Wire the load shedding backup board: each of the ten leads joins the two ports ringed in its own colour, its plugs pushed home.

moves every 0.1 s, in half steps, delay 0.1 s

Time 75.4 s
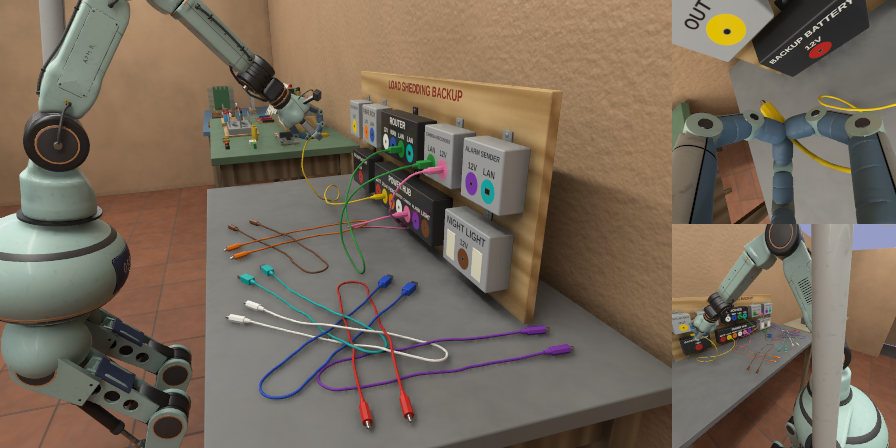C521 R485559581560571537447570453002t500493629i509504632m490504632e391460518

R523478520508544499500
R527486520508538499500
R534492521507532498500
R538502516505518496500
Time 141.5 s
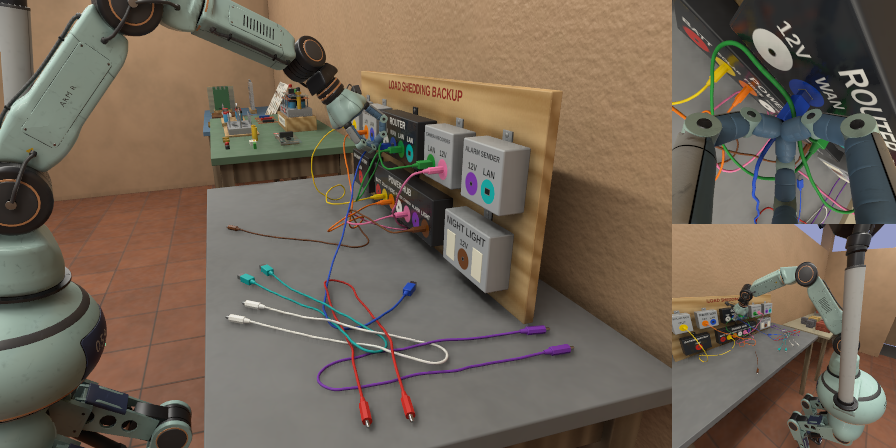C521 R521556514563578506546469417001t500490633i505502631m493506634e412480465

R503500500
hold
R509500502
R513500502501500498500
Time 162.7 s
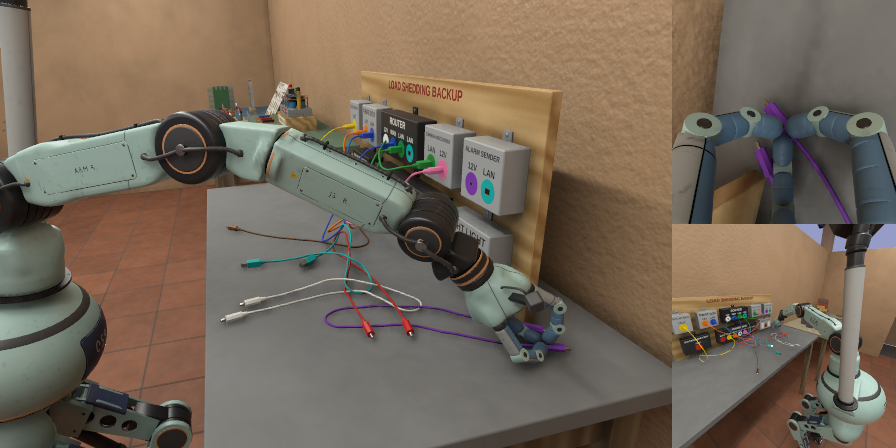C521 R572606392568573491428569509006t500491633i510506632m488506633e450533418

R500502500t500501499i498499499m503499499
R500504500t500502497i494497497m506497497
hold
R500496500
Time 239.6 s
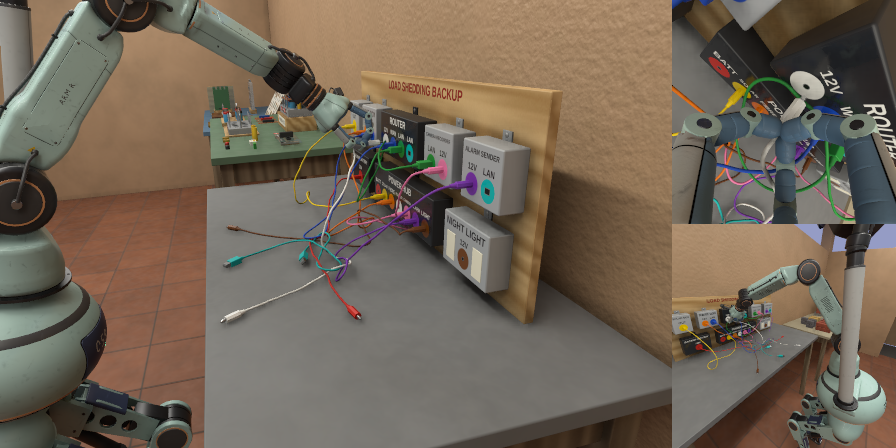C521 R516555524573568509545463419001t500490633i505502631m492506634e408478467

R512502504498492509500
R514500505500494507500
R512500504t500507495i494497496m509493492
R510500503
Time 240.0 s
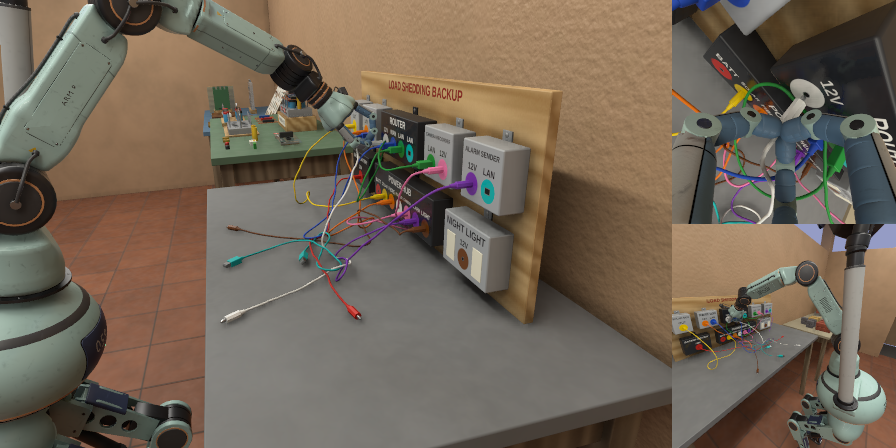C521 R518556525569571512550465421001t500490633i505502630m492506634e409479468

R512500504m510493492
Rt500508495i493496496m511492491
R507502500t500509494i492496495m512492490
hold
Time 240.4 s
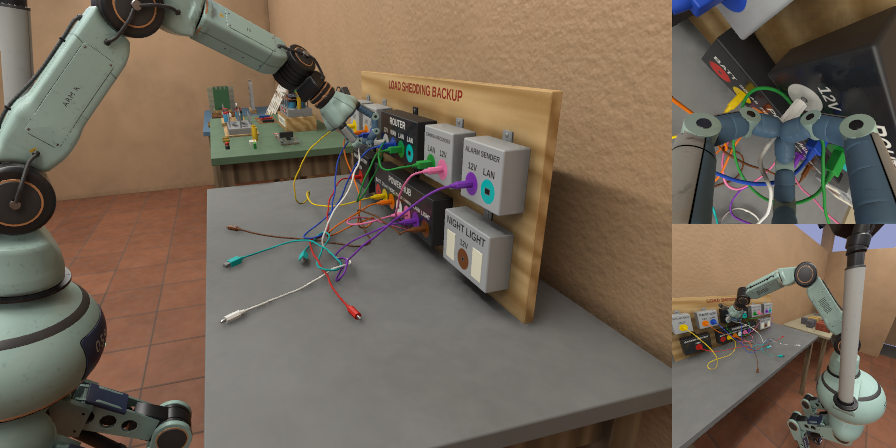C521 R519556526569571512550465421001t500489633i504502630m492506634e411480468

hold
R509500502
R513500502
R516500505
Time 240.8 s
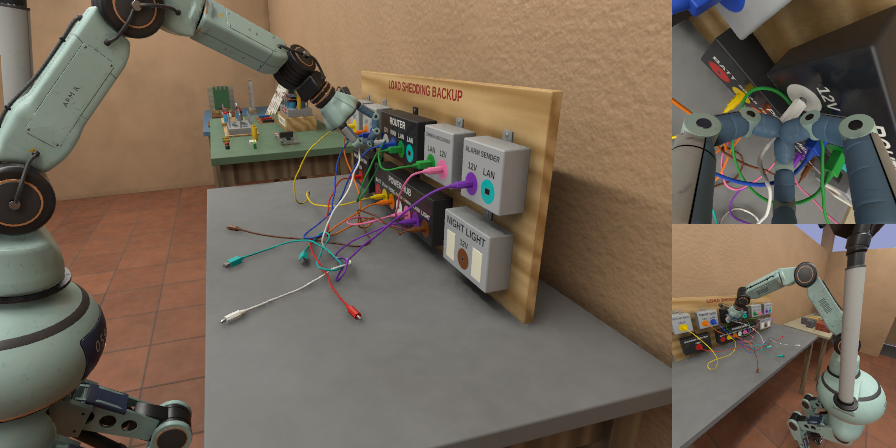C521 R519556526569571512550465421001t500489633i504502630m491505634e411481468

R519500504
R522502504
R519502504
hold
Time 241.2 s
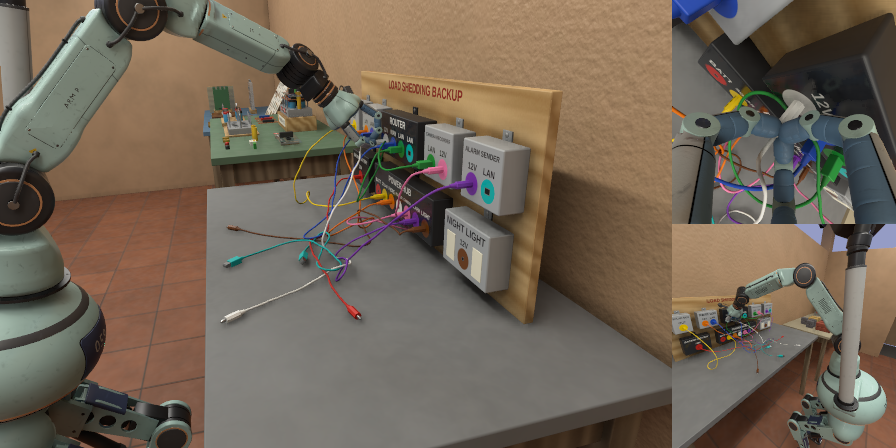C521 R521555526569572512550465421001t500489633i503502629m491505634e412482469

hold
hold
R509506502t500508495i495498497m511494491
R503506500t500501497i503502500m503498495
R498504499t500493500i512507503m494504498
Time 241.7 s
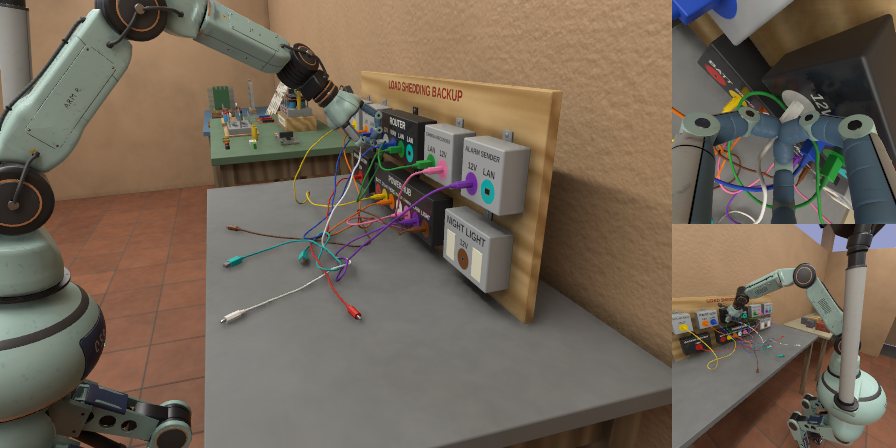C521 R521555526569571512550465421001t500489633i503502629m491505634e412482469

R497502498t500490500i514509503m491505499
R491496498t500490501i515509504m489506501
R488490496t500495500i509505502m494503501
R485480496i503502500
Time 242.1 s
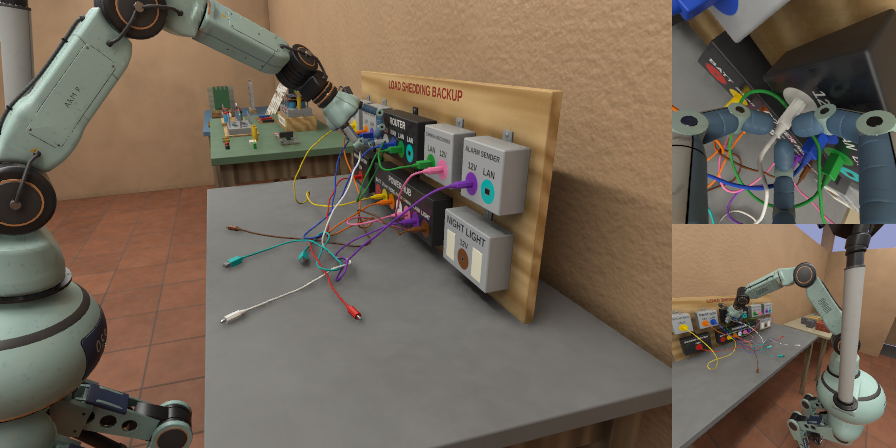C521 R520555526569571512550465421022t500480633i516509632m484509632e411481469

R484470495
R482462494501500498500
R482454491505500496500
R479464467512498501500i499499500
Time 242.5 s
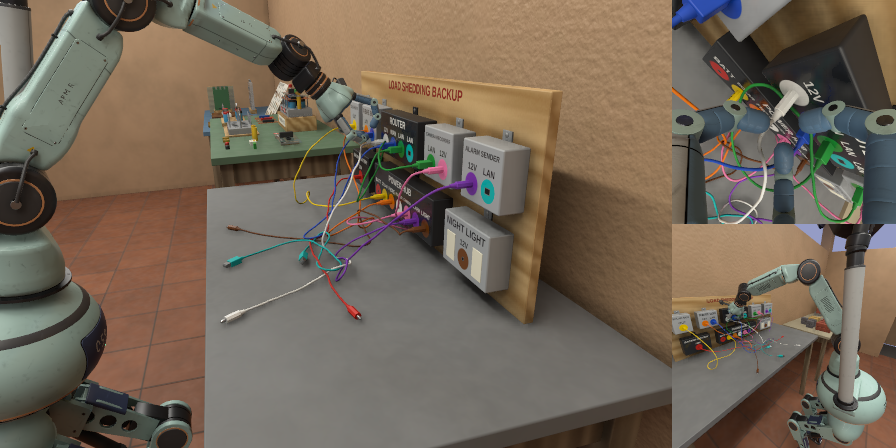C521 R516549525570571512550465421028t500478632i519511632m481511633e407477466

R474486438517498508500
R470510416523500510500
R469528405526504512500
R469536405527510508500
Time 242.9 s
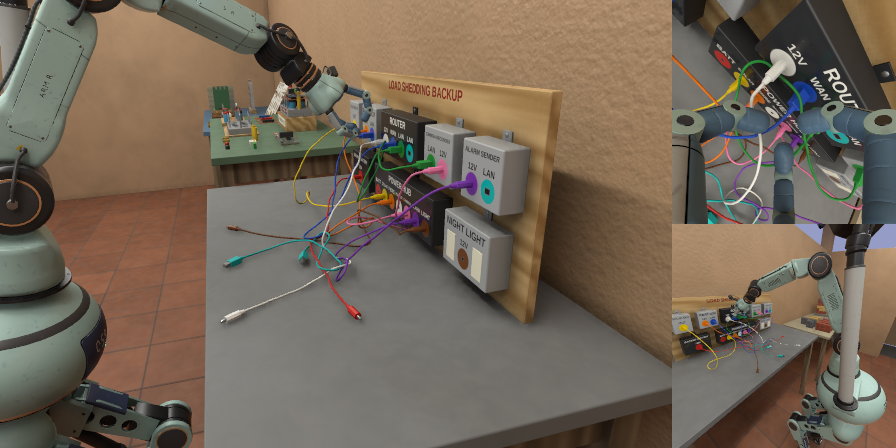C521 R511546513567571521551476417027t500478632i518510632m481511633e399470456

R473534412523512502500
R476532422517514500500
R481528436513516500500
R481530441511518498500
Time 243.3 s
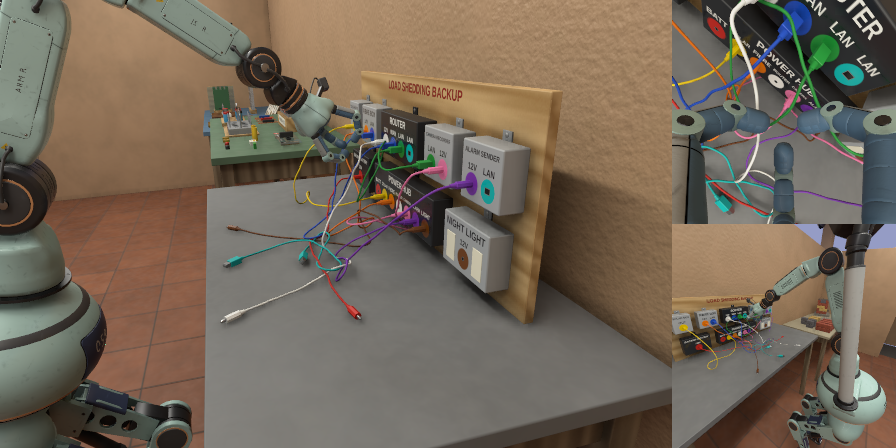C521 R505553494568568528544493411027t500478632i518510632m481511633e392466448

R482534434507522498500
R481536426504526498500
R482536424501532498500
R482538427497534500500
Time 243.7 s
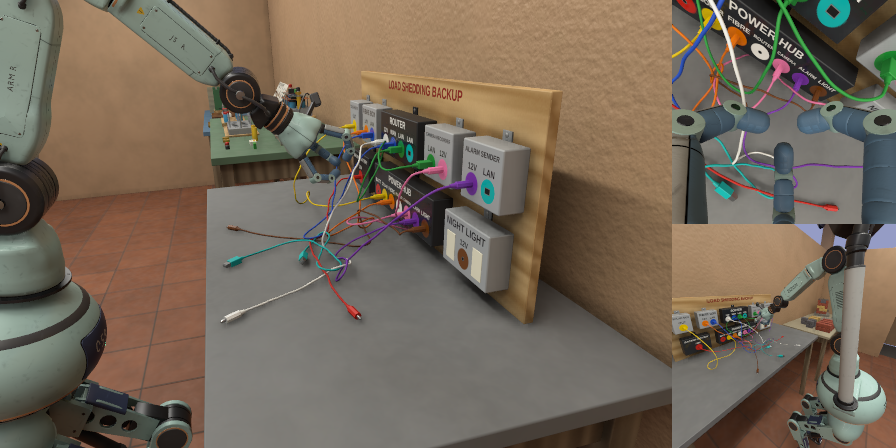C521 R500559480573565521529498404027t500478632i518510632m481511633e389464446

R483540430495536504500
R484540431494538505500
R487540433492540507500
R492540437490542510500
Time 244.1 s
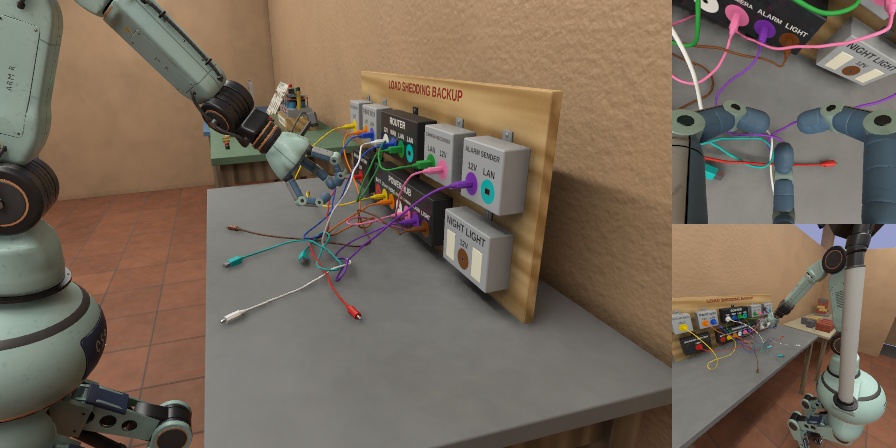C521 R496568462574567496500495400027t500478632i518510632m481511633e391465446

R498542436489544512500
R502546437488546513500
R508550436485548516500
R514552438487548518500
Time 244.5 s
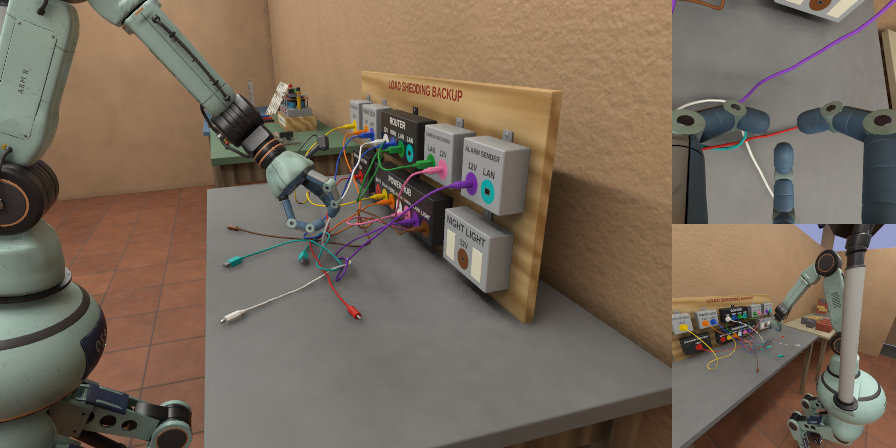C521 R495577449564571471472487405027t500478632i518510632m481511633e398468448

R516552442487546518500
R513550450488540516500
R512552454491532516500
R513548460494524511500
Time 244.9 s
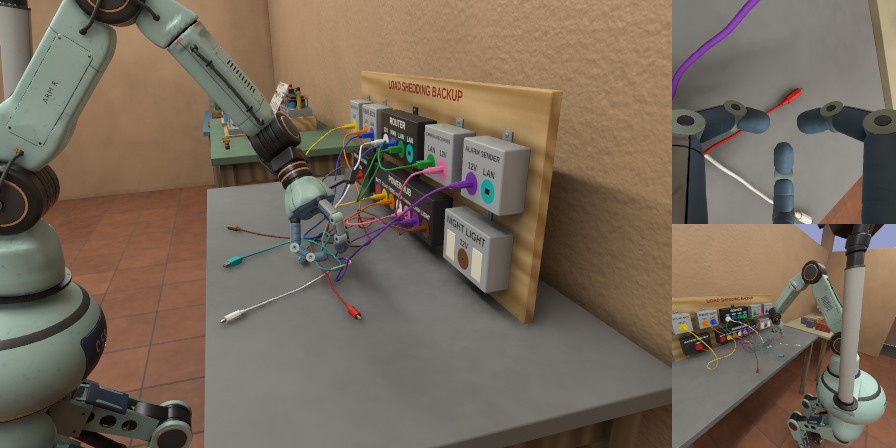C521 R497588435540574446445473421027t500478632i518510632m481511633e414478452

R512540467495516506500
R511528478498508503500
R506514489
hold
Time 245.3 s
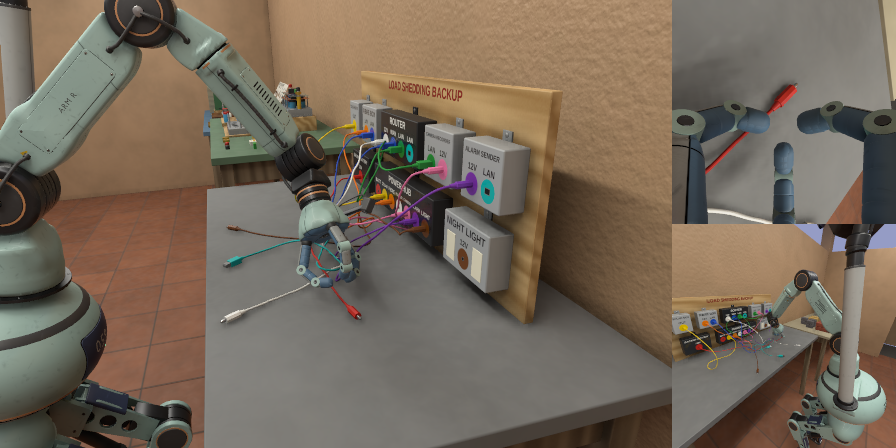C521 R499597427528575439437466430027t500478632i518510632m481511633e424486453

hold
hold
R508512489498496499500
R515524476498492499500
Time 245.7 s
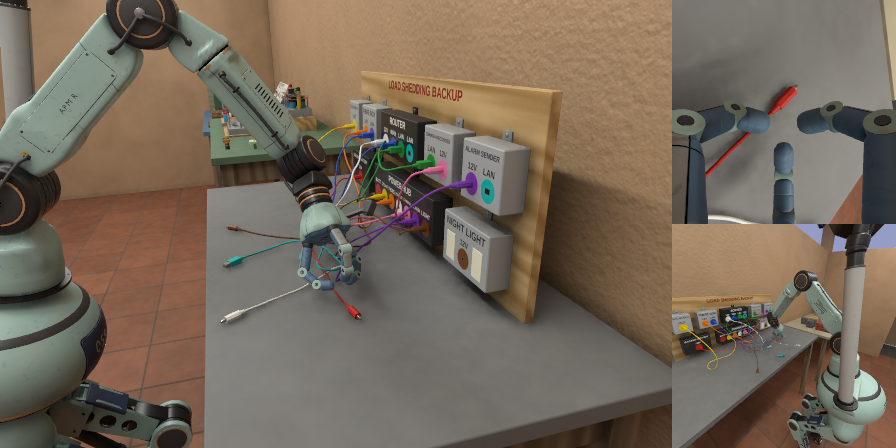C521 R500598427528574439437467430027t500478632i518510632m481511633e425487452

R515530474
R511530478500498500500
R508524486
R505516494
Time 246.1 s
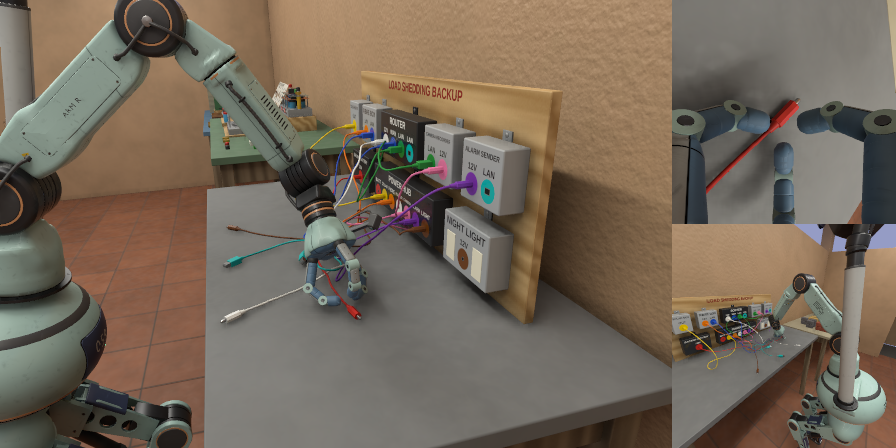C521 R502604422530574440439466428027t500478632i518510632m481511633e428490451

hold
R500504497t500500501
hold
hold
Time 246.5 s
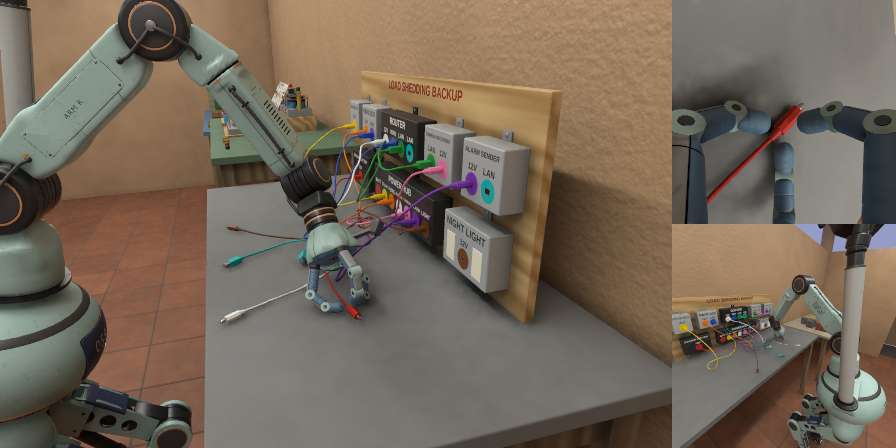C521 R503605421531574440439467428026t500479632i518510632m481511633e429491451

R500506497t500505500i496498500m504498500
R500508497
R498508499t500505500m504497500
R498508499t500504500i496498500m504497500
Ri496498500m504497500
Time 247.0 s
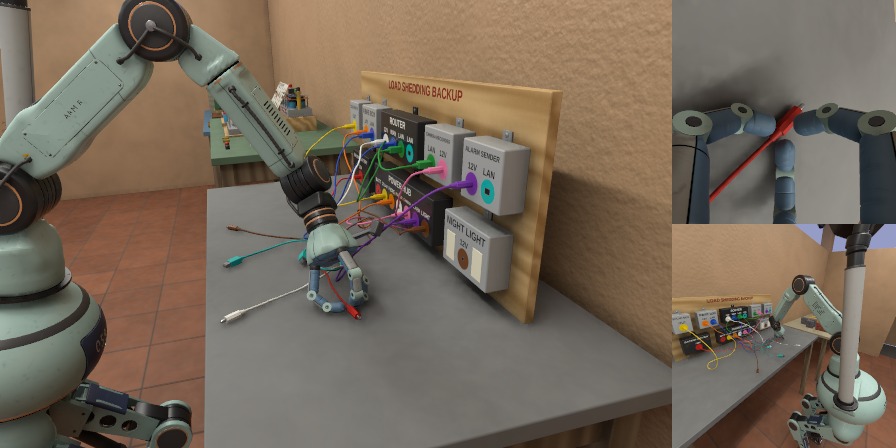C521 R503606421531574440439467428018t500484632i515509632m485510632e429491450

Rt500503500i496498500m503497500
Rt500504500i496498500m503497500
Ri496498500m503497500
Ri496498500m501498500
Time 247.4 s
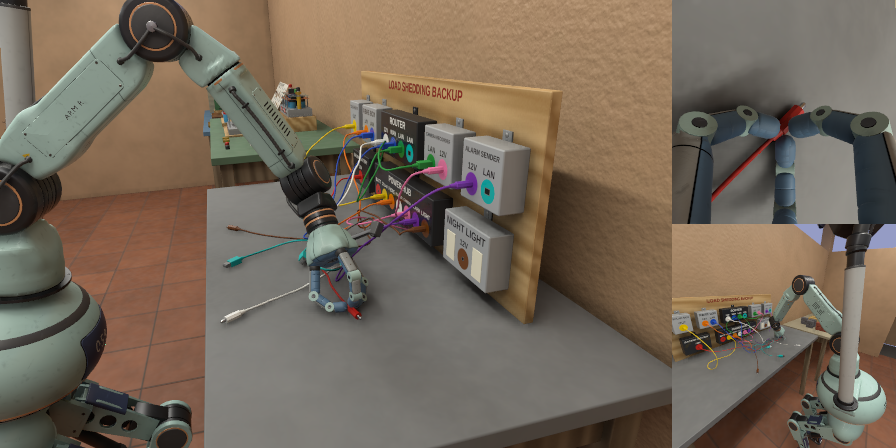C521 R503606421531574440439467428008t500488632i511506632m490507632e429491450

Rt500499500i500499500
Rt500502498i498498498m503497497
R501504498t500503498i497498497m504496496
R501498498
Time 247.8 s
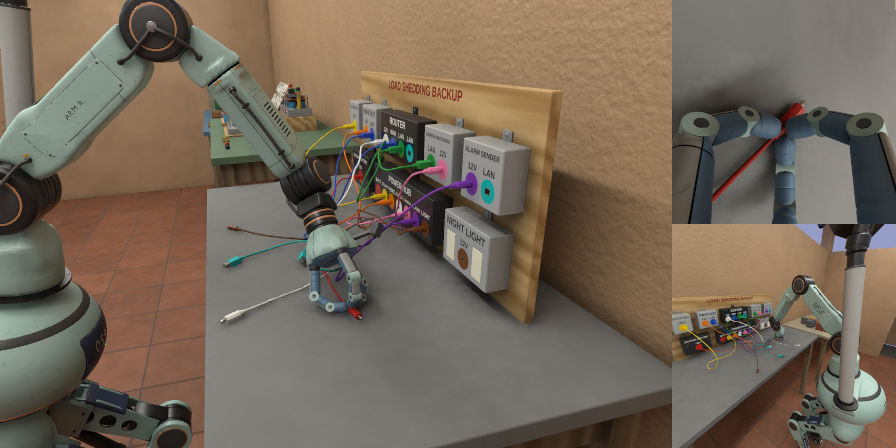C521 R503606421530574440439467428006t500488632i509505632m491507633e429491451

R501488498
R500472500i499500500m503497497
R499464502t500502498i501501501m502497498
R500476500i502501502
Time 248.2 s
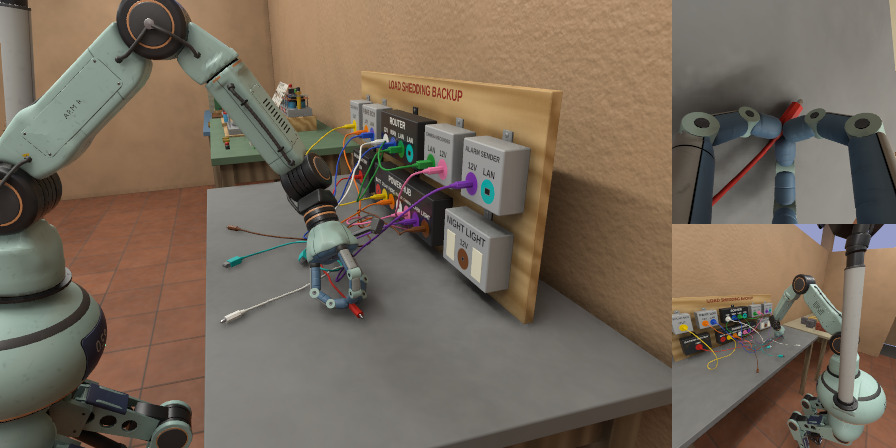C521 R503602421530574440440466428004t500489632i507504630m491506632e427488450

hold
R500500500
hold
R499496502t500503498i499500500m503496497
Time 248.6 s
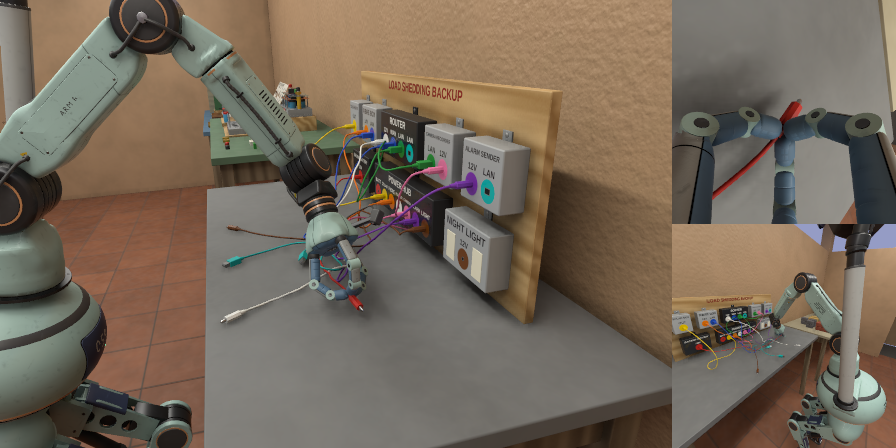C521 R503600421530574440440466428005t500489632i508504631m491506632e426488450

R498478503500498497500t500505497i497498498m506495495
R496458509502496494500i495497497m506496496
R486444529502492494500t500503499i498499499m504497498
R473438550499486494500i498499499m505496497
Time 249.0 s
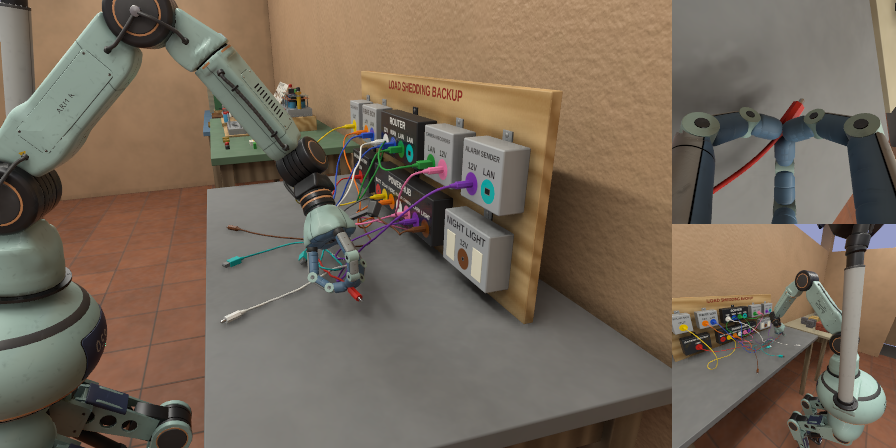C521 R502595422533574441440468427003t500489632i506504630m491506632e423485450

R463438570500478497500t500505497i497498498m506496495
R455442584498472499500i496498498m507495495
R454448593498468499500t500506497
R456454597500466500500t500506496i495497497m508494494
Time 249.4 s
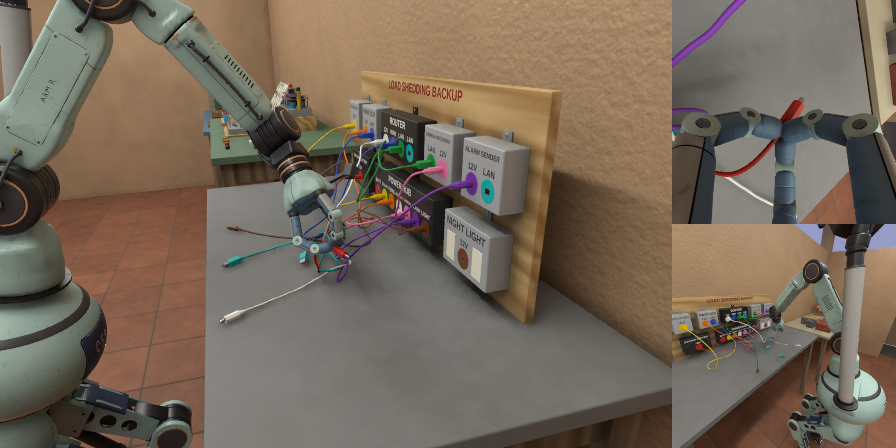C521 R495582437544572447451469418002t500490632i506503630m491506633e409474452

R465462601500466500500t500507495i494497496m509493492
R474470605500464500500t500508495i493496496m510493492
R482478611501462498500
R494482612501464498500
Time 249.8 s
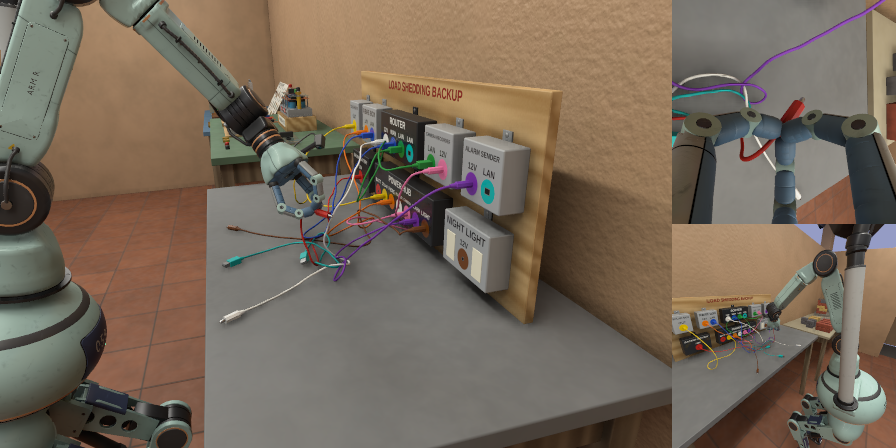C521 R487573460557571460475469408001t500490633i505503630m491506633e396468453

R502490614500464497500
R511498616501462496500
R520506614501464496500
R526512612499464494500
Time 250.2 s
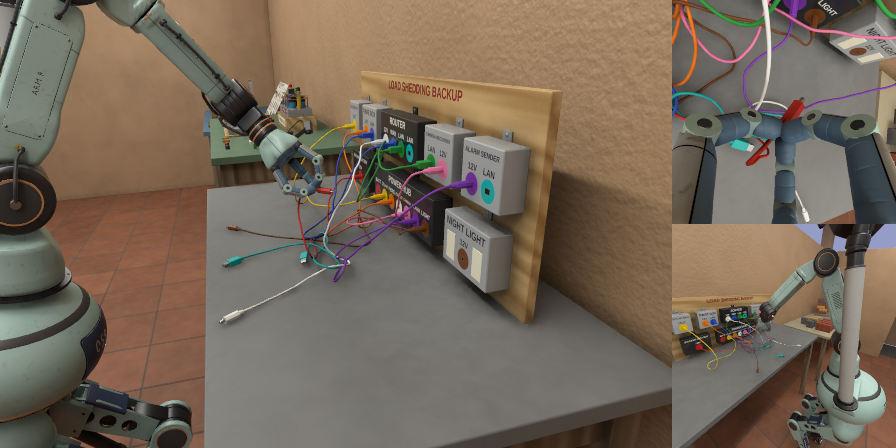C521 R488570485568570477500469405001t500490633i505503630m491506633e395468457

R532522608498464493500
R536528609498462493500
R537536607496460492500
R538540603496460492500
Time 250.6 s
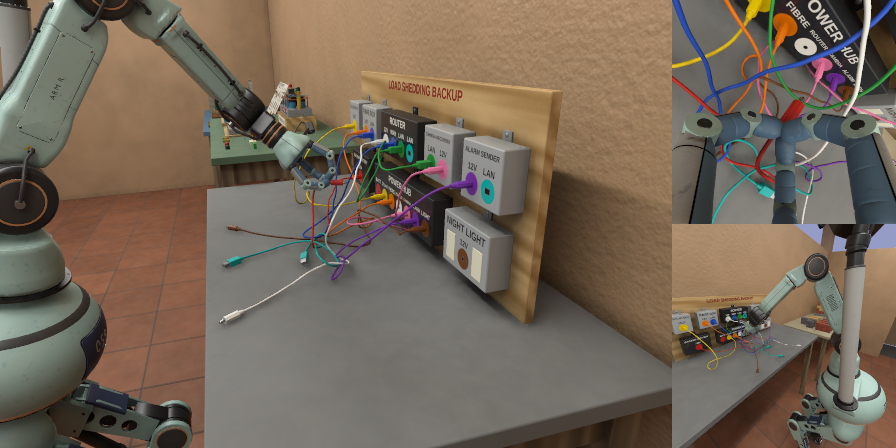C521 R494574510574567495524466409001t500490633i505503630m492506633e402474466

R538546593496464492500
R536546582497468490500
R538544566499476492500
R541538548499486494500
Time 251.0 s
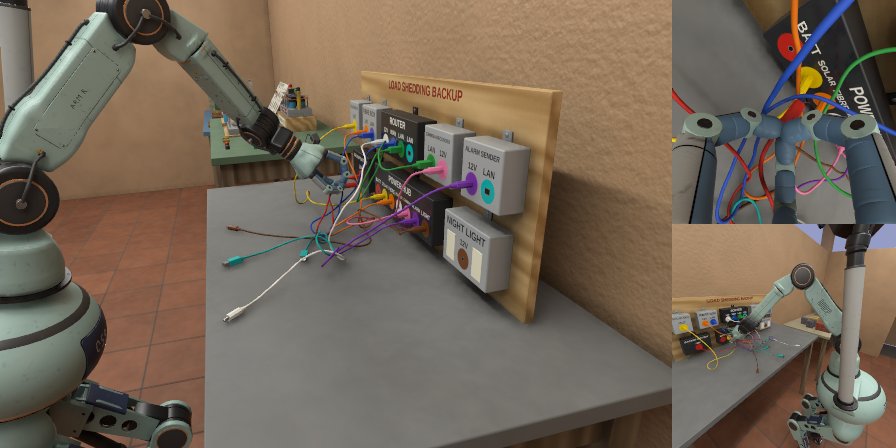C521 R502584531577562513545461420001t500490633i505503630m491506633e411484476

R541528528501494496500t500507495i495497496m510493492
R536518515502498497500t500506496i496498498m508494494
R524508505
R509502502501500498500
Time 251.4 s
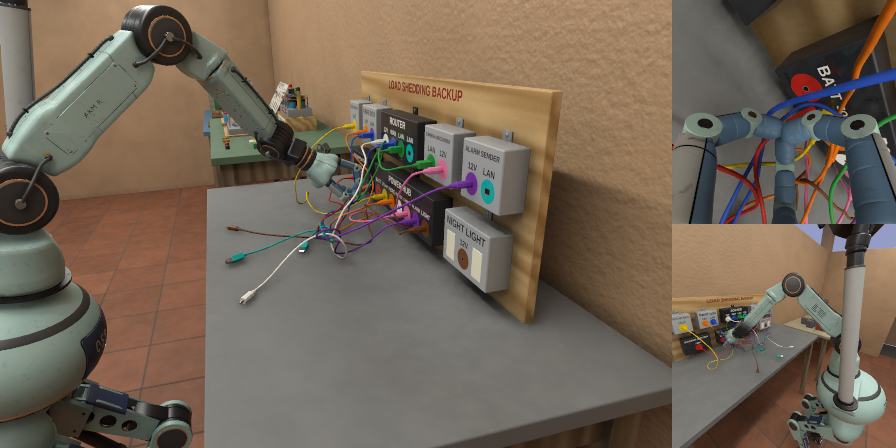C521 R511590538578560517548459422001t500491633i505503630m492506633e417493481

hold
hold
hold
Ri495497497
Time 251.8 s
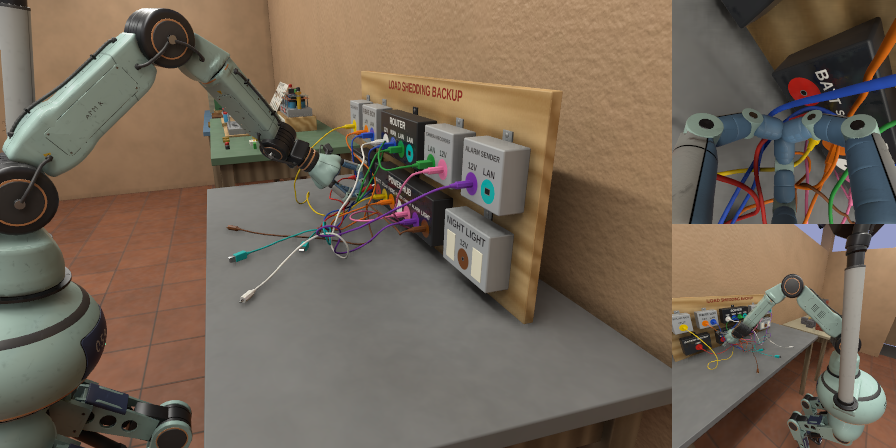C521 R512590539579559518548459422000t500491632i505503631m492505633e417493481

hold
hold
R500502500501496506500
R503502500503488510500
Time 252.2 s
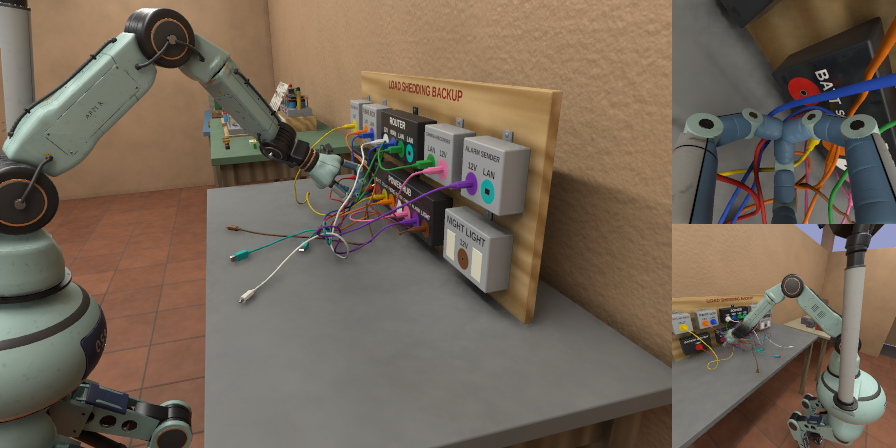C521 R512590539578559518548460422000t500491632i505503631m492505633e417493481

R503502500503482512500
R503502500502478517500t500504498i497498498m506496496
R501502498504472518500t500505497i495497496m507497495
R502504497506470519500m508496495
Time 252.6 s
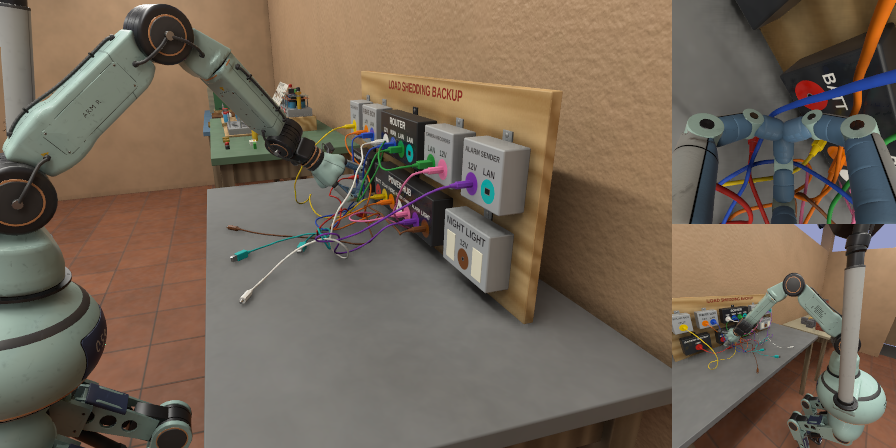C521 R512591539570566528561466428000t500492632i505503631m493504632e418492478

R501506496505470516500t500506496i493496495m509495494
R501506498505472516500t500507495i492495494m510495493
R500506497506474515500t500505497i495497497m507496495
R498504496506478512500i494496496m508496495
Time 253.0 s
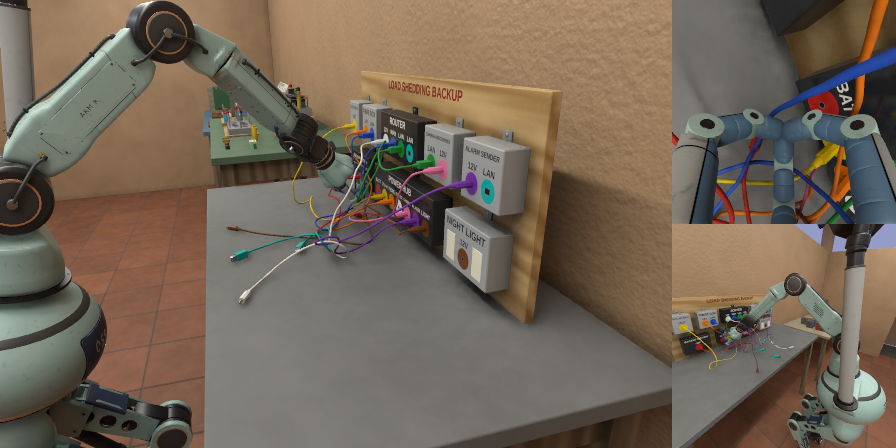C521 R511592539553572545579478442000t500492632i505503631m493504632e422492472

R498504496506484509500i495497496m507496495
R500506497504488505500t500504497i496497497m506497496
R501504498502494504500t500503498i497498498m505497497
hold
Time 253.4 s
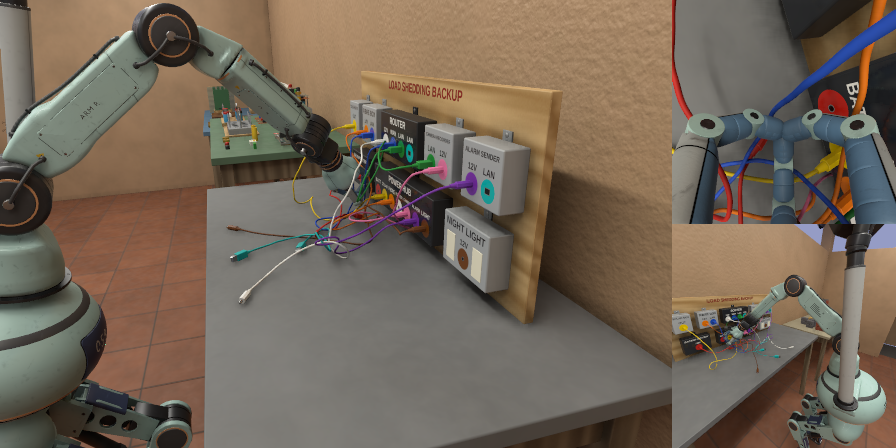C521 R511593538542573553587485452000t500492632i505503631m493504633e424493470

R500500500500500500500
hold
hold
R494500501
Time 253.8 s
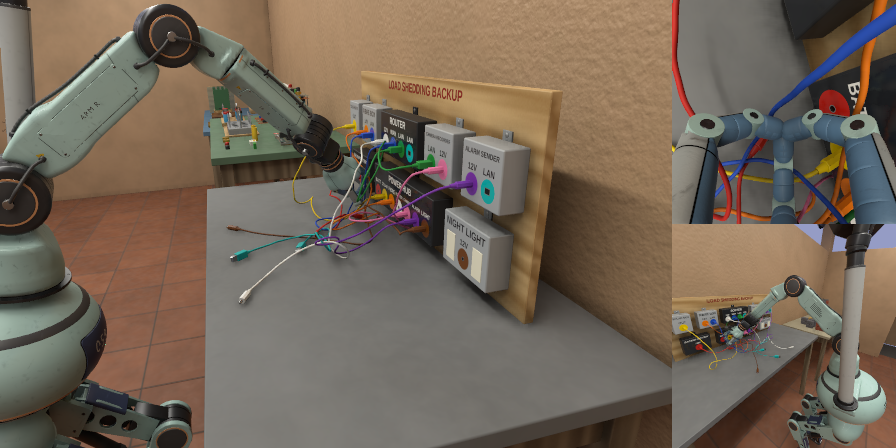C521 R511593538541574554587486453000t500492633i505503632m493504633e425493469

R487496500t500500499i501500499m501500498
R477490498t500492500i508504500m494504499
R467486498t500488500i512507501m489507500
R454476498t500489500i511507502
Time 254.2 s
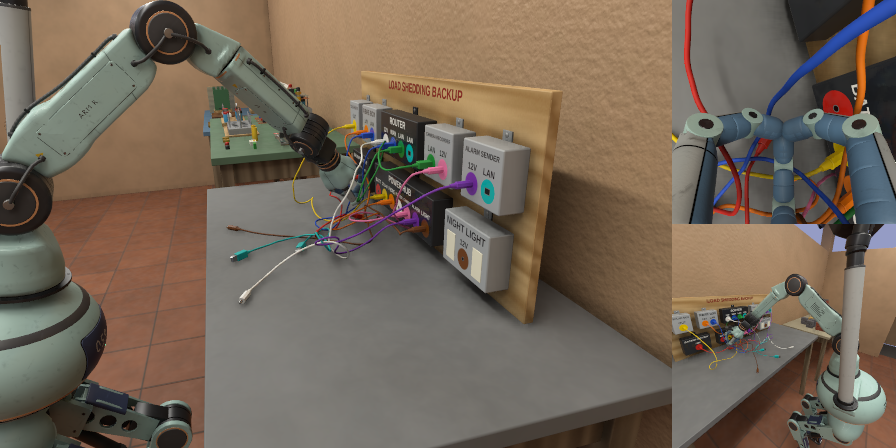C521 R507591538541574554587486453006t500488633i509505631m490505632e421490469

R442470497
R435462497
R431458499
R432454501i501500500
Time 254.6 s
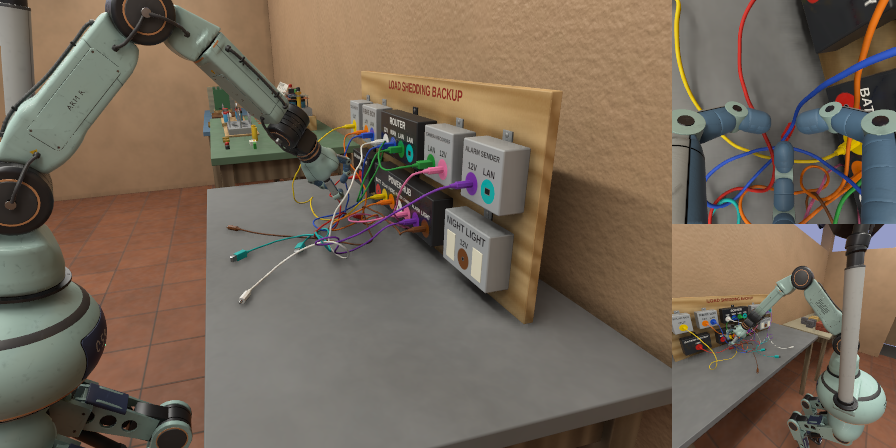C521 R496585538541573554587486453025t500479633i518510633m482510633e414482466

R439454502
R450460500
R463470500
R480484500
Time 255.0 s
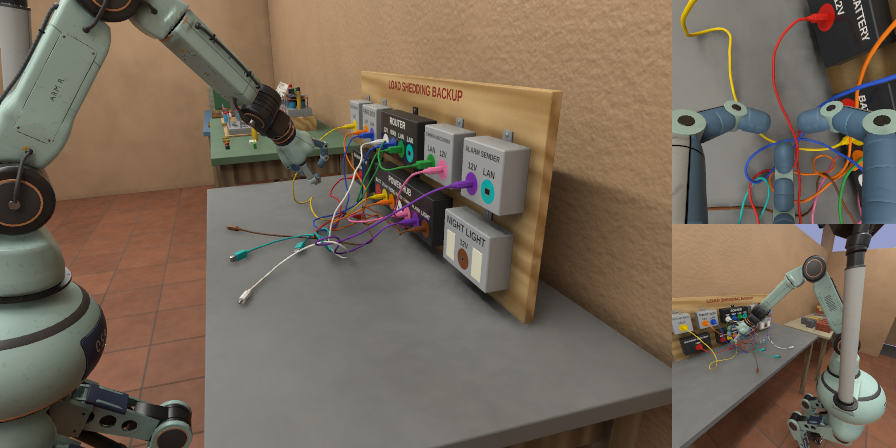C521 R483575538541573554587486453026t500479633i518510633m482510633e403474462

R494496501
hold
hold
R497496490501510498500
